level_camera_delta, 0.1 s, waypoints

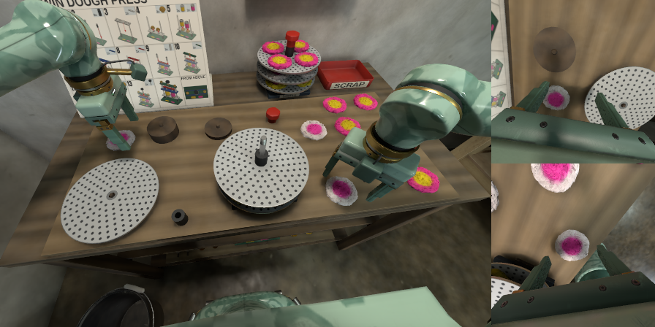R 224 368 196, 0 100 0, 79 0 -61, 88. L -287 346 329, 1 100 0, 12 0 -99, 88. Base. Head -7 56. Camera 430, 0 83 56, 100 0 0

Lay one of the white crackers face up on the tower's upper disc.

R500500500 L438522526501500500500 B500500500 E501500
